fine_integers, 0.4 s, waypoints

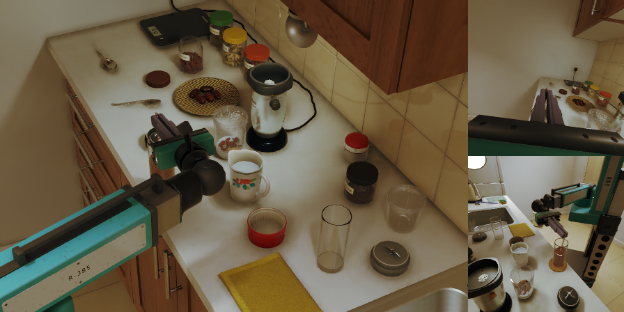R 137 683 1115, -70 70 -14, 71 70 0, 5. Camera 728 -630 2192, -23 74 -64, 95 31 2
13679,68332,111488,-6692,-16092,-5865,550

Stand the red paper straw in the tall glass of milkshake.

13660,68337,111480,-6700,-16116,-5857,2950
